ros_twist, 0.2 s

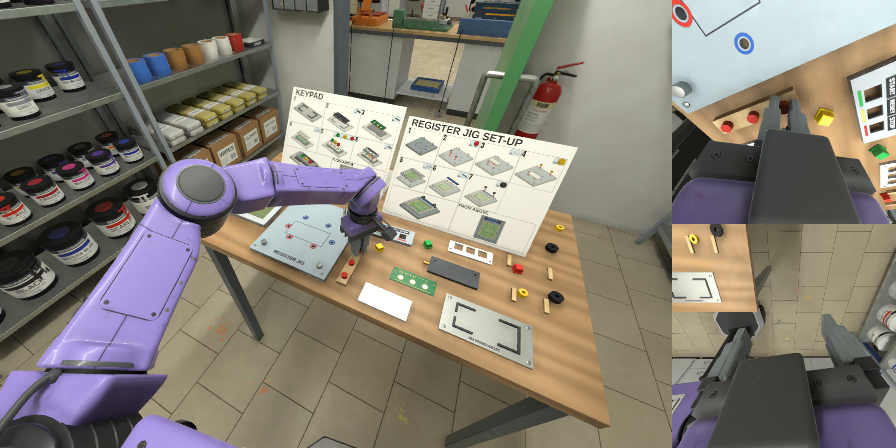R 432 -551 1198, 0 0 -100, 0 -100 0, 94. L 595 90 908, 0 0 -100, 71 -71 0, 14. Base. Head 16 45. Camera 129 22 1471, 68 19 -71, 27 -96 0

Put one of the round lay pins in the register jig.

right_twist: {linear: {x: 0.000, y: 0.000, z: 0.000}, angular: {x: 0.00, y: 0.00, z: 0.00}}
right_gripper: {position: 0.094}
left_twist: {linear: {x: 0.006, y: 0.033, z: 0.105}, angular: {x: 0.01, y: 0.01, z: 0.09}}
left_gripper: {position: 0.000}
cmd_vel: {linear: {x: 0.000, y: 0.000}, angular: {z: 0.00}}
head: {pan: 0.00, tilt: 0.00}
